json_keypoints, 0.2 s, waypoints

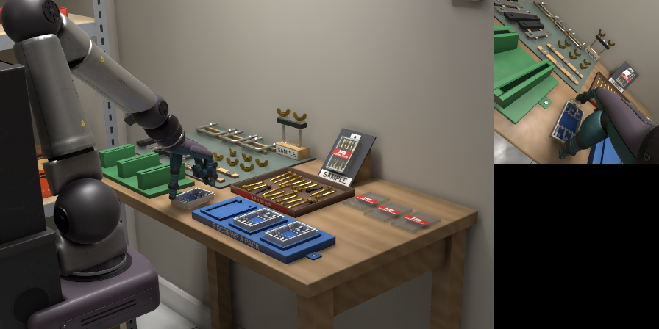R 419 194 36, 0 0 -100, 99 12 0, 96, tips 15 -9 124, 24 104 125, 7 104 125, -10 41 66, -21 39 60. Base. Camera -537 -1192 653, 60 74 -32, 77 -64 -4
{"arm": {"points": [419.4, 194.0, 155.7, 361.4, 186.6, 35.9, 476.5, 200.5, 35.5], "thumb": [14.8, -9.2, 123.9], "index": [23.9, 103.6, 125.1], "middle": [6.6, 103.6, 124.9], "ring": [-9.7, 40.6, 65.6], "little": [-21.2, 38.6, 59.7]}, "base": [0.0, 0.0, 0.000]}

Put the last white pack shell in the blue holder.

{"arm": {"points": [419.3, 194.1, 144.3, 361.2, 186.9, 24.6, 476.4, 200.6, 24.1], "index": [23.9, 103.5, 125.2], "middle": [6.6, 103.4, 125.0], "ring": [-9.7, 40.6, 65.7], "little": [-21.0, 38.6, 59.8]}, "base": [-0.1, 0.2, 0.000]}
